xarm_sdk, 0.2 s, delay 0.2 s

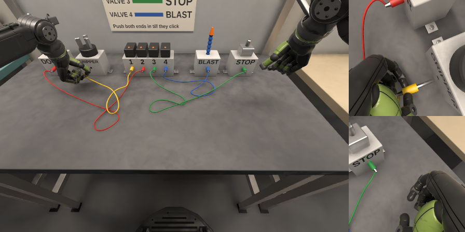R 525 -298 130, 14 44 -89, 45 -83 -34, 12, tips 17 27 107, 18 67 108, 7 43 74, -10 40 66, -22 39 59. L 628 367 36, 34 -54 -77, 1 -82 57, 2, tips 18 -35 105, 19 -58 107, 7 -45 63, -11 -43 55, -22 -42 51. Base. Head 0 49. Camera 101 0 392, 65 0 -76, 0 -100 0
right.set_servo_cartesian([524.8, -298.2, 130.2, -158.8, -18.3, 21.5])
right.set_gripper_position(110)
right.move_thumb(17.1, 27.4, 106.6)
right.move_index(17.5, 66.7, 108.1)
right.move_middle(6.6, 43.0, 74.2)
right.move_ring(-9.9, 40.0, 65.8)
right.move_little(-21.5, 38.8, 59.3)
left.set_servo_cartesian([628.3, 366.6, 36.0, 143.3, -15.7, 12.0])
left.set_gripper_position(15)
left.move_thumb(18.5, -34.6, 105.4)
left.move_index(19.4, -57.7, 107.0)
left.move_middle(6.7, -44.9, 62.6)
left.move_ring(-10.6, -43.5, 55.4)
left.move_little(-22.4, -41.6, 50.6)
base.move(0.0, 0.0, 0.0)
head.move(0.0, 49.0)

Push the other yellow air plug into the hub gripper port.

right.set_servo_cartesian([524.8, -298.3, 130.2, -158.8, -18.3, 21.5])
right.set_gripper_position(112)
right.move_index(17.3, 66.6, 107.5)
right.move_middle(6.6, 43.4, 73.5)
right.move_ring(-9.9, 40.0, 65.3)
right.move_little(-21.5, 39.3, 59.2)
left.set_servo_cartesian([637.8, 367.1, 35.6, 143.3, -15.8, 12.1])
left.set_gripper_position(0)
left.move_thumb(19.3, -41.6, 101.5)
left.move_index(20.3, -50.7, 103.2)
left.move_middle(6.8, -44.9, 62.7)
left.move_ring(-10.7, -43.6, 55.1)
left.move_little(-21.9, -41.5, 50.7)
head.move(-0.1, 49.0)
